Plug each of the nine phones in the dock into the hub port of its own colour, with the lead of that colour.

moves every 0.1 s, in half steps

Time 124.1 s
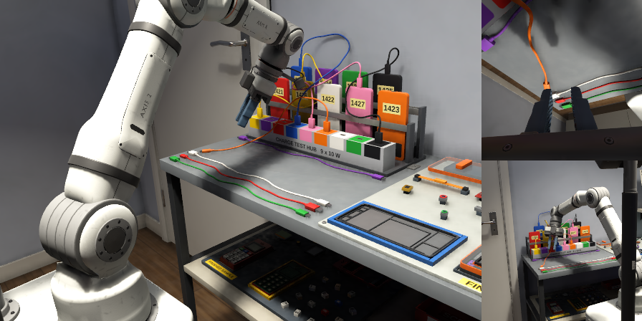C519 R494575527447584502514511402022e472499452

R446522522488514536500
R448524523488514536500
R452524521489514534500
R460528520491512533500
R475532517491510528500
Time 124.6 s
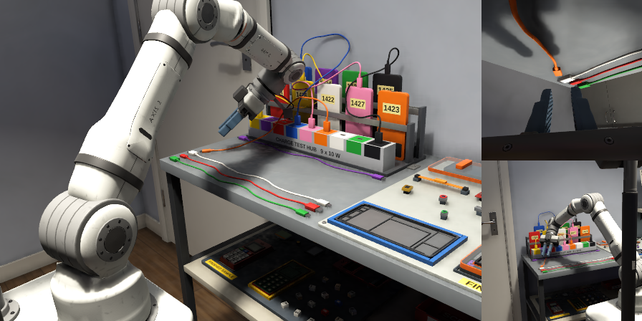C519 R482581532424565502500504400022e476506460

R493534512492508524500
R502526507495506516500
R502516504498504509500
hold
hold
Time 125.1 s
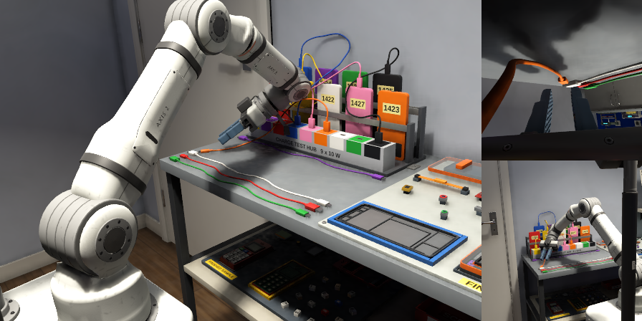C519 R482586534418557503496500400022e481512464

hold
hold
R487502500
R473506500
R457512501500498500500
R453516500
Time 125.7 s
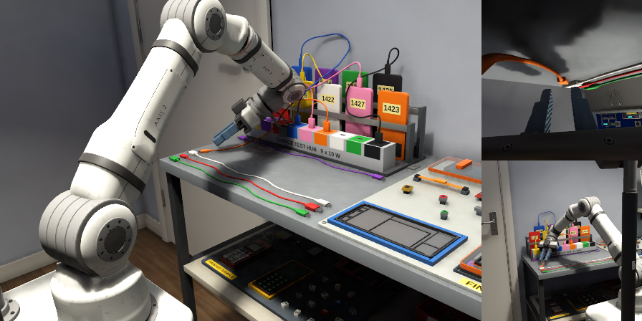C519 R477587534418557503496500400022e478511465

R460520500498498499500
R476520499
R487516500500498500500
R496510499
R497504500
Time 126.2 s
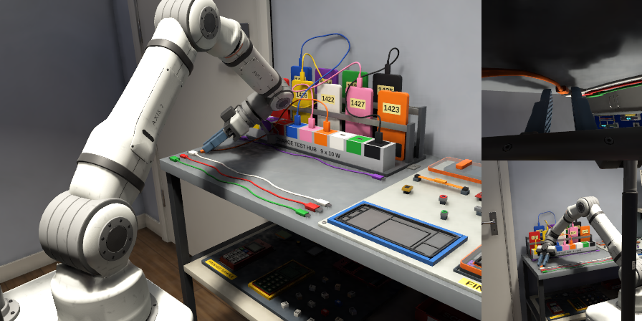C519 R471592534418557502498500400022e476510466

R500502500
R500500500500500500478
hold
hold
hold
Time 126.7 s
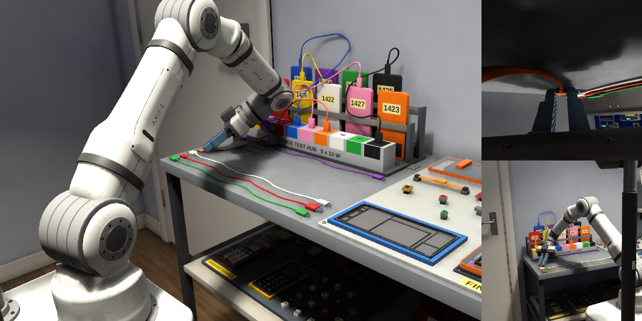C519 R471592534418557502498500400012e476510466

hold
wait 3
R501492498501500498500
R505482496501498496500
R518464489504496488500
R536452479506494482500
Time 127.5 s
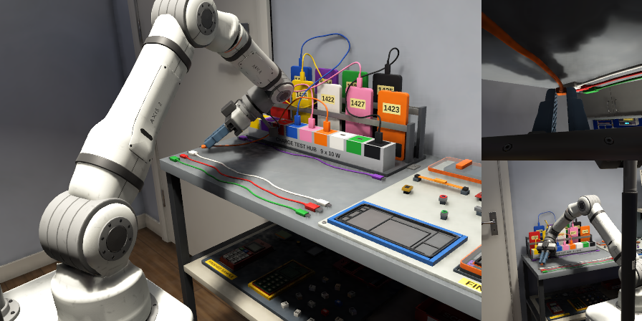C519 R473587533421562501500502400011e475508464

R554442468509490474500
R567440463511488468500
R573438459512488467500
R574436458512488467500
R574438458511488466500
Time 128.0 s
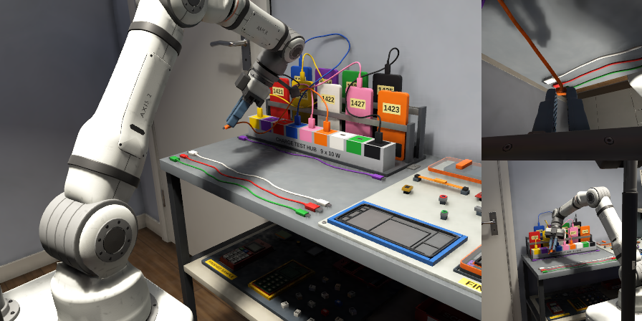C519 R491572523441580502511510401011e472499452

R574440458511486466500
R575442456511486466500
R577446457509488467500
R581450458511488466500
R585456459511488466500
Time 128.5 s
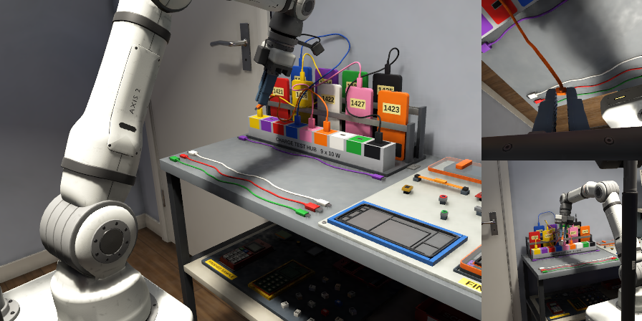C519 R511558512467594505526514404011e469492441

R585458459512488467500
R585458459512488467500
R585458459511488466500
R585458459511488466500
R585460459511488466500
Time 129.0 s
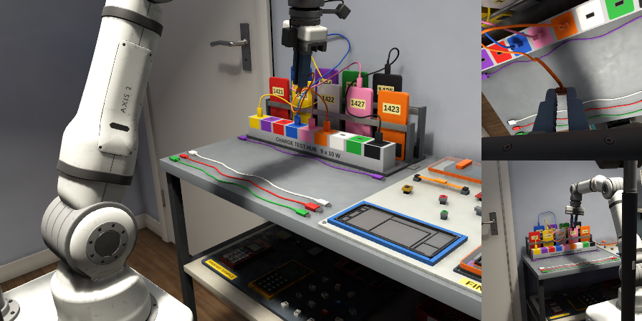C519 R532547501494599513540514409011e467488432

R585458459511488466500
R587462463511488466500
R591468468512488467500
R595478476512488467500
R599486484511488466500
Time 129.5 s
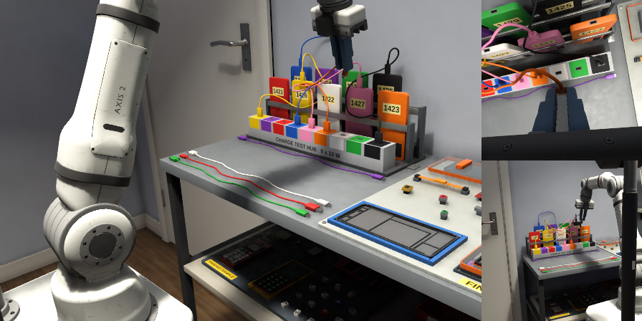C519 R556539493521595524553509416011e467487426

R600496492511488466500
R600502497512488467500
R586512502511490468500
R568524508509492474500
R542530514506494482500
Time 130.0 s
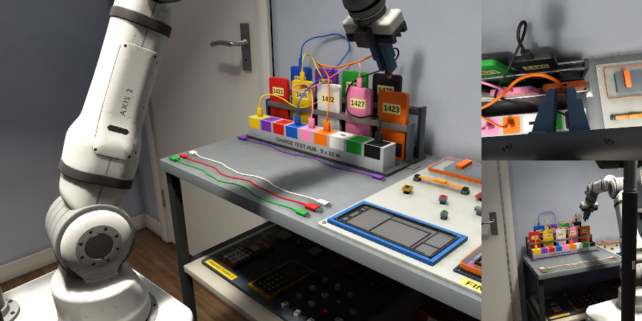C519 R576541493541585534561502421011e472489426

R525532513504496488500
R508522509
R502512504
hold
hold
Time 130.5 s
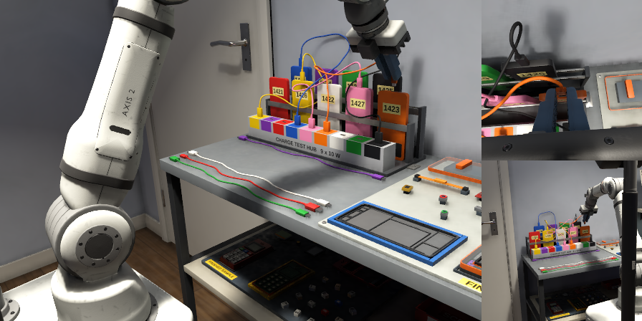C519 R579545494545582536563500422011e473489427

hold
hold
R500506500
R498512499
R498514499
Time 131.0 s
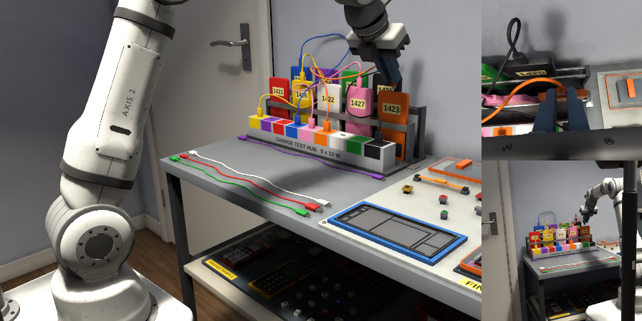C519 R579547494545582536563500422011e473489427

R500510500
R500510500
R500510500
R500512500
R500516500
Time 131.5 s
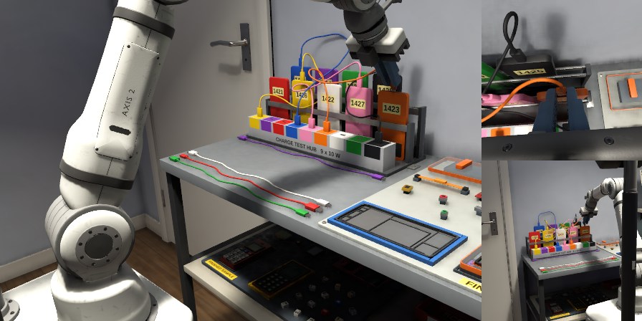C519 R579549494545582536563500422011e473489427

R500520500
R502526501
R502532501
R502530501
R502530501
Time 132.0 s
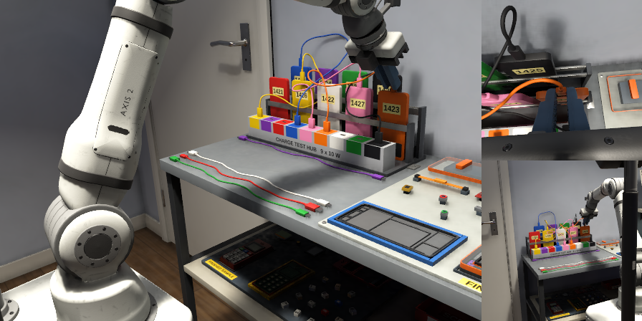C519 R579550494547580537563499422011e473489427

R502526501
R502514501
R500502500
R500498500
R500494500
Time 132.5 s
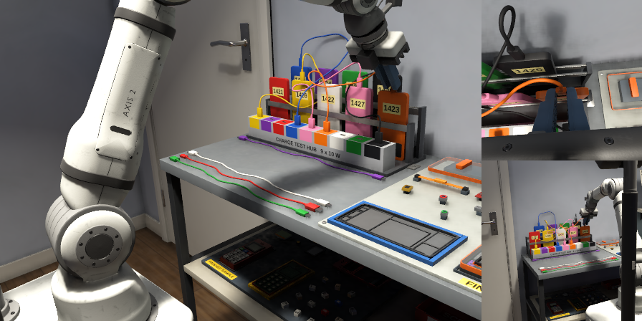C519 R579551494545582536563500422011e474490427

hold
hold
hold
R500494500501500498517
hold
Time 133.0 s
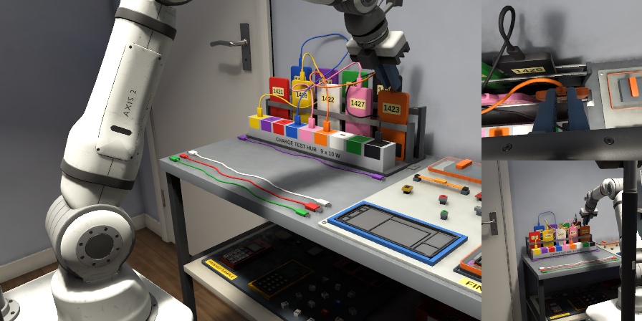C519 R579551494544582535563500422011e474490427

hold
hold
hold
hold
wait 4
R500502500
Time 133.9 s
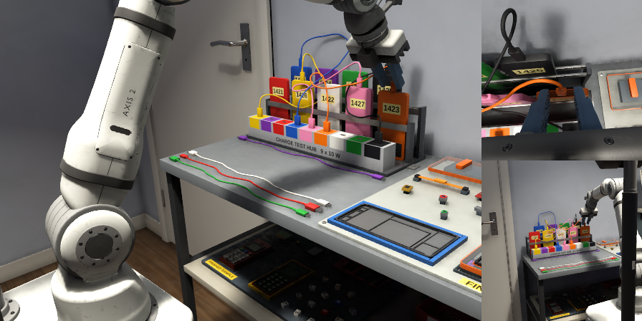C519 R579550494545582536563500422028e474489427

hold
hold
hold
R495490494502500501495
R487476488
R474456481501502506500
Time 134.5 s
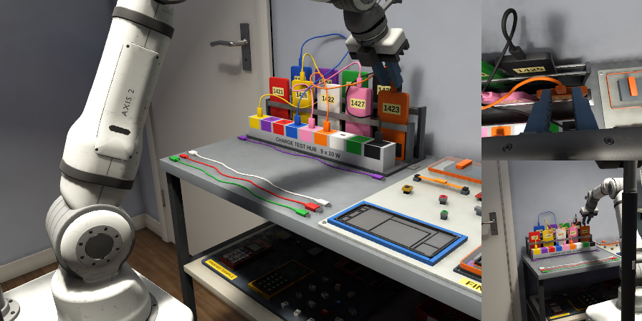C519 R578548493545582536563500422023e472489426

R463446475500506510500
R451452476501512516500
R436466479502518524500
R424486488503522530500
R420500493503524532500
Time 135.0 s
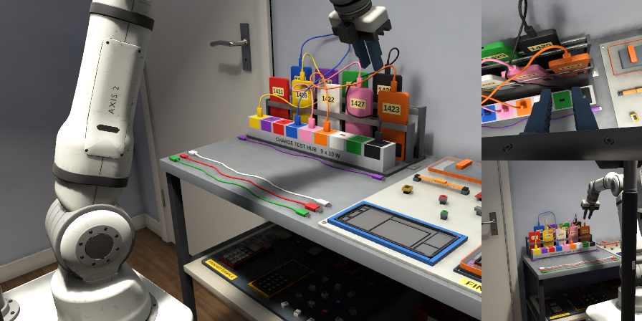C519 R565538488535588533552511415023e464485421

R419514502503524532500
R422524512503522532500
R426532520503522532500
R428536526503522532500
R430538528503524532500
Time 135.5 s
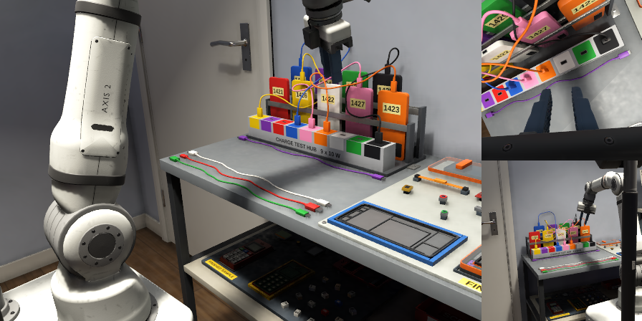C519 R547544491518593531531525408023e460484421

R430538530505524534500
R431538529505524534500
R430538530503522532500
R430538528503522532500
R429538529505522534500
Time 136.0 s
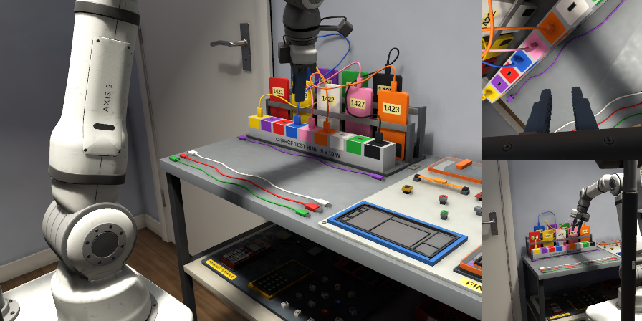C519 R527555499495594533501533406023e459484423

R430538528505524534500
R430538528503524532500
R430536528503522532500
R429534529503522532500
R427534528503524532500
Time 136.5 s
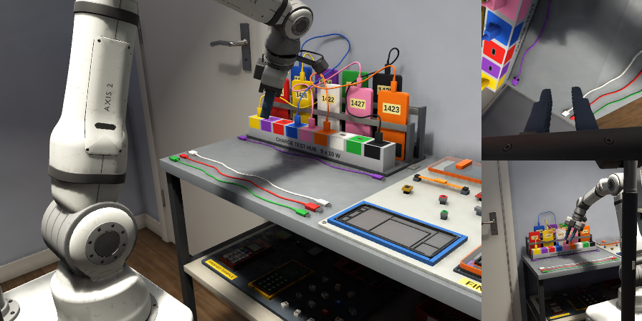C519 R509564507476589539472532410023e458484424

R425532527503524532500
R425530527506524532500
R425528527506522532500
R424528526503522532500
R425528527503522532500
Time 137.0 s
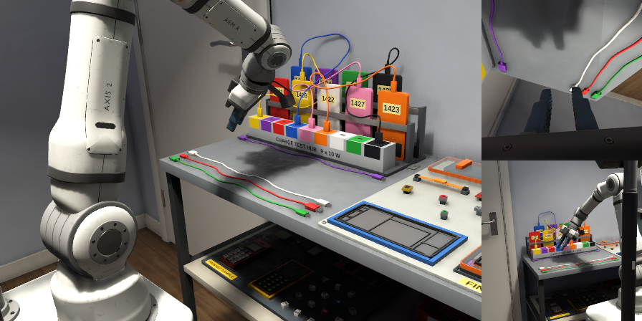C519 R490572514461578549446523419023e456484425

R425530527503524532500
R427530525505524534500
R431530526505522531500
R442532524505522531500
R464536518504520525500
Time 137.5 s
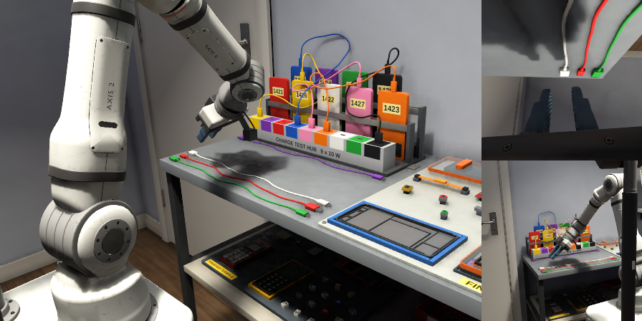C519 R472580520452564560426508433023e455484428

R486538512502516521500
R500528507502510514500
R502514504
R502504501
hold
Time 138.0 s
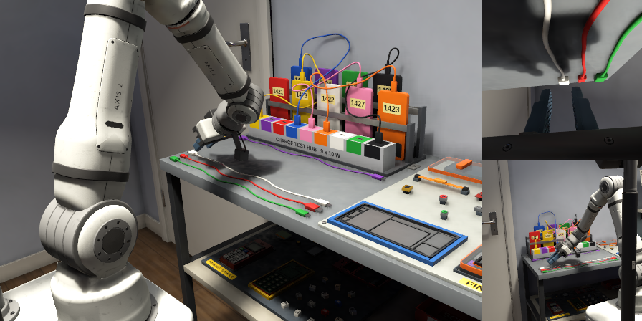C519 R470586522451558565421501439023e459486433

hold
hold
R491502508
R483508520
R473512530499498502500
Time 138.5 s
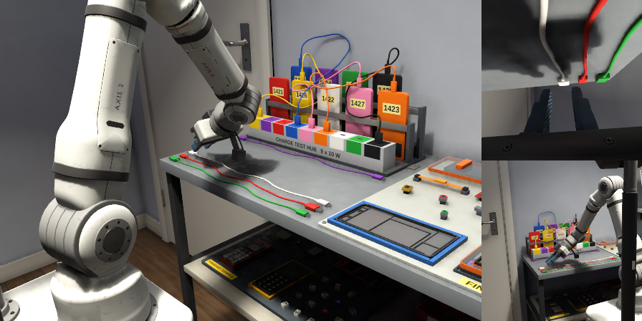C519 R468587525450558565421500439023e459487434

R471516533
R477518528
R487522518
R494516508
R496510505
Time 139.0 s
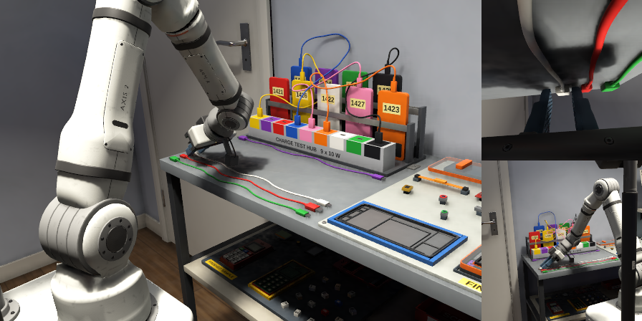C519 R464592530450558564421500438023e460489440

hold
hold
R500502500500500500477
hold
hold
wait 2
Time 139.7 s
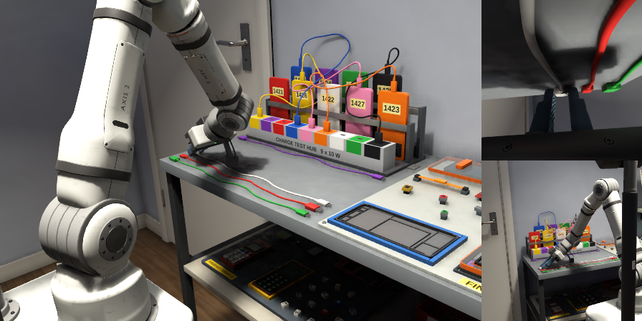C519 R464592530450557565421500439015e460489440

R498502499500498500500
hold
hold
R498494499498500499500
R501482498498498496500
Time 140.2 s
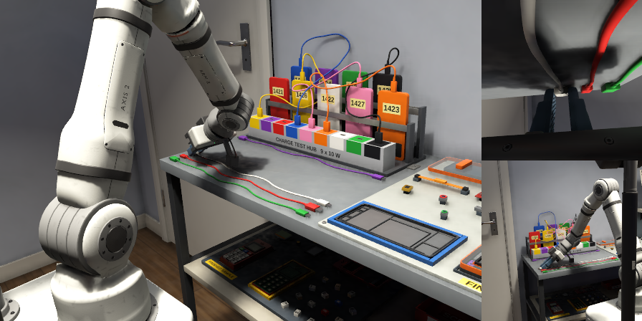C519 R464592530449558564422500438015e460489440

R508462496498492489500
R516448492499486482500
R525436486498482476500
R532432484497480470500
R535430483497478468500
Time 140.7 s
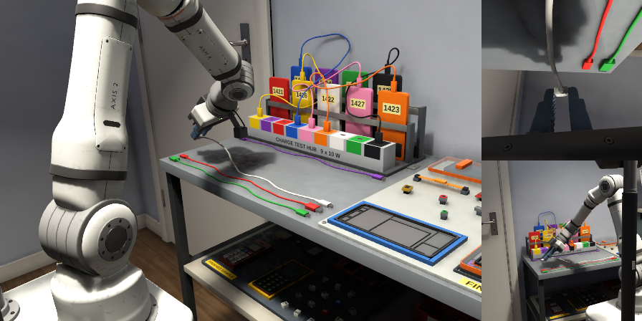C519 R469578528453567557431512429015e455485431

R535430483497476468500
R539436481495476469500
R546444479497476468500
R556458479497476468500
R565468476497476468500
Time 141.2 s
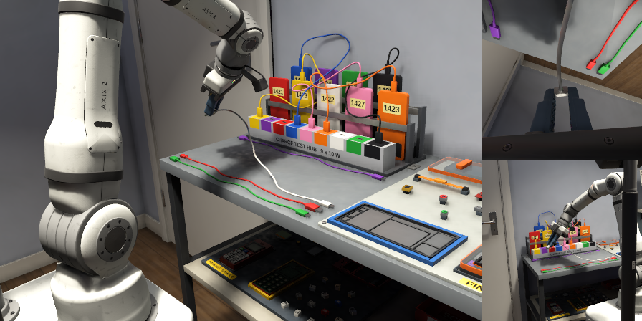C519 R480563523463581546453527416015e451483425

R569476474495478469500
R569476474497478468500
R569476474495476466500
R571478475495476466500
R572478474497476468500
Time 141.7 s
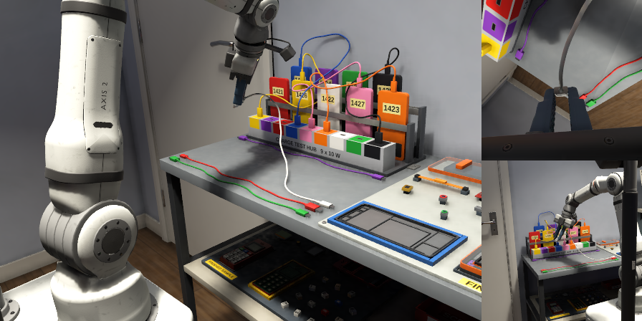C519 R497557516479591537480533408015e452483424

R570478472497478468500
R570478472497478468500
R572478474497478468500
R572478474497476468500
R571482475495476466500
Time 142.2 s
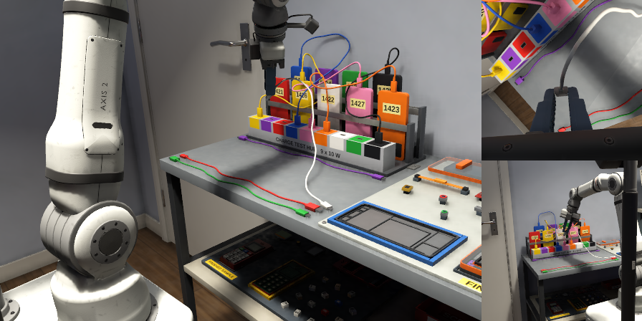C519 R516551509499595532508532406015e454483423

R571494475495476466500
R569506477497478468500
R571516478497478468500
R570522480497478468500
R573528479497476468500
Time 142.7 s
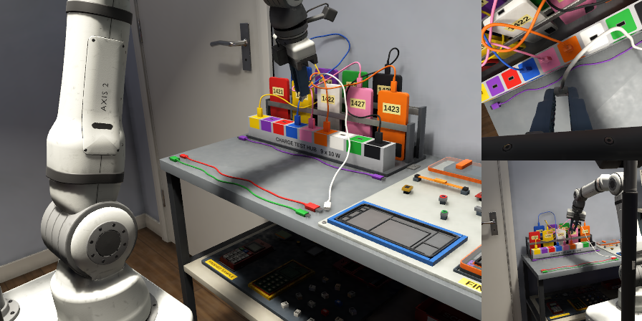C519 R534553503520593531535523409015e456483423

R572528481497476468500
R569530481497478468500
R564532485497478468500
R550542493497480470500
R534548501497482473500
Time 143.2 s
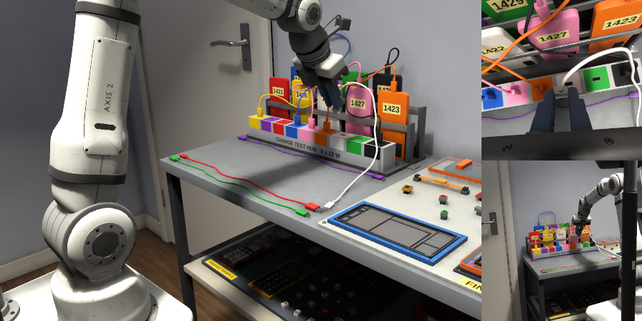C519 R551562499538586534557507418015e459484423

R519546504498486479500
R509538504500490487500
R505524504
hold
R500502500
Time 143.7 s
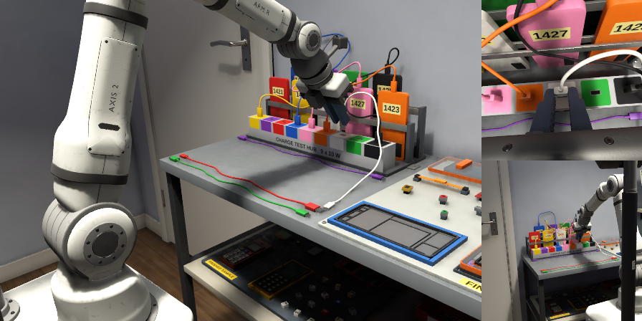C519 R554570500544582536563500423015e461485425

hold
hold
hold
R500506500
R499512502
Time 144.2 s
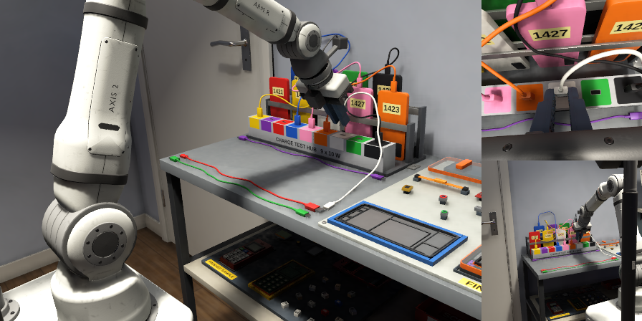C519 R553570500544582536563500423015e462485425

R499514502
R499510502
R500508500
R500510500
R500512500
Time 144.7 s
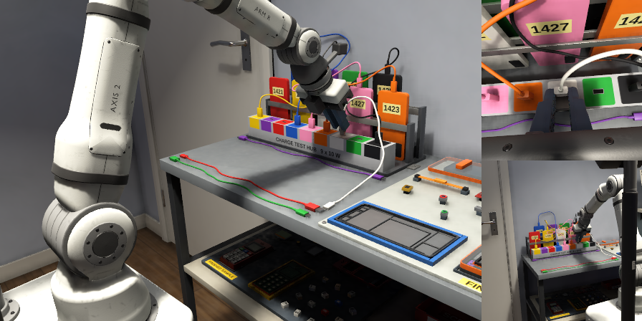C519 R553573501544582536563500423015e462486426

R498516499
R500522500
R500528500
R502532501
R502534501
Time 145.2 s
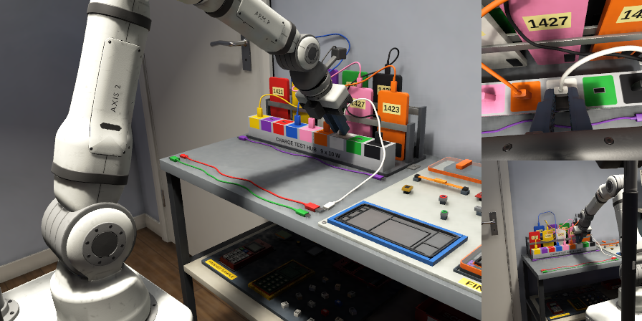C519 R553575501545581537563500423015e463486427

R502530501
R502528501
R500518500
R500506500
R500500500
